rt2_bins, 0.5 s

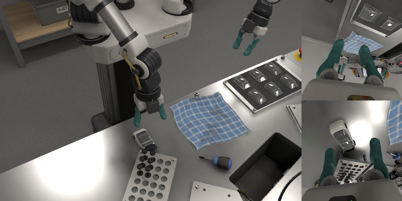R 453 -163 87, 13 0 -99, 16 99 2, 66. L 377 234 140, 7 -42 -90, 99 16 1, 30. Camera 944 -434 788, -58 33 -74, 49 87 0

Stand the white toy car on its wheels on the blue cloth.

0 135 108 104 126 127 153 20 122 138 133 128 128 128 148
